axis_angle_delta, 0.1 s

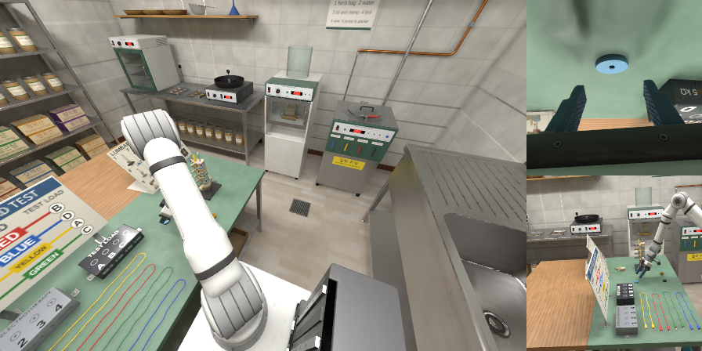R 578 -211 61, 56 15 -81, -26 96 0, 64. Base. Head -68 43. Camera -45 73 777, 28 -68 -68, -93 -38 0

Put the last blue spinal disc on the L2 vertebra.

position: 0.6 0.1 -1.2; rotation: -0.17 -0.11 0.98 0.1
base: 0.0 0.0 0.0
